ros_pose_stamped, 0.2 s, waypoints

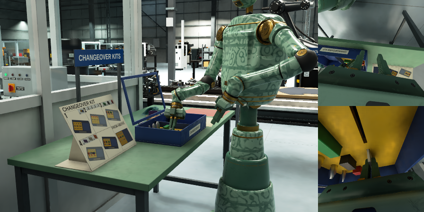R 459 -35 58, 33 38 -86, -76 65 0, 5. L 339 260 165, 31 -38 -87, 77 64 0, 37. Base. Camera 1024 1632 504, -28 -94 -17, -96 28 -1
right_pose: {position: {x: 0.4586, y: -0.0350, z: 0.0575}, orientation: {x: -0.403, y: 0.877, z: 0.109, w: 0.239}}
right_gripper: {position: 0.0051}
left_pose: {position: {x: 0.3387, y: 0.2605, z: 0.1645}, orientation: {x: 0.410, y: 0.876, z: -0.109, w: 0.230}}
left_gripper: {position: 0.0375}
base: {forward: 0.0000, left: 0.0000, turn_left: 0.000}

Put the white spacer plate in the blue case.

right_pose: {position: {x: 0.4588, y: -0.0349, z: 0.0531}, orientation: {x: -0.403, y: 0.877, z: 0.109, w: 0.239}}
right_gripper: {position: 0.0001}
left_pose: {position: {x: 0.3386, y: 0.2604, z: 0.1646}, orientation: {x: 0.410, y: 0.876, z: -0.109, w: 0.230}}
base: {forward: 0.0001, left: 0.0000, turn_left: 0.000}
